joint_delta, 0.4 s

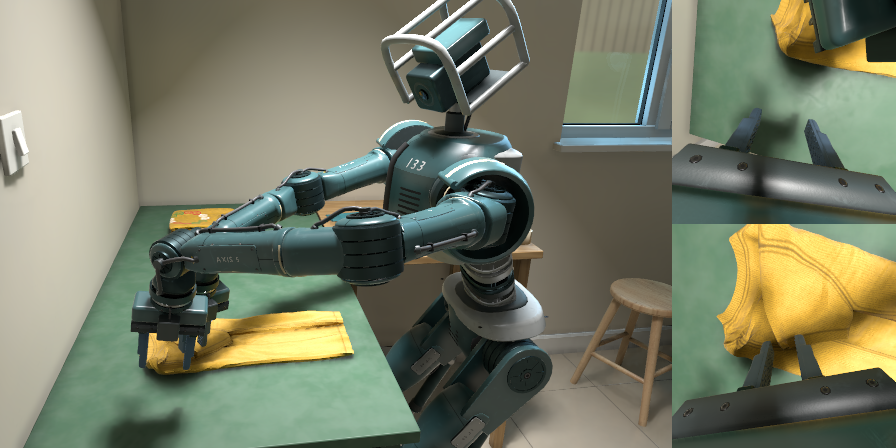R joints 80 -23 -89 29 70 -85 109, 552 106 42, 15 -13 -98, -82 -57 -4, 30. L joints 97 43 -108 78 102 -65 -55, 581 246 94, 17 -17 -97, -99 -6 -16, 58. Torso joints 314. Base. Camera 436 1079 616, -15 -93 -33, -99 15 3

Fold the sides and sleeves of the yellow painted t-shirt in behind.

R524529524550514468481504 B500500500
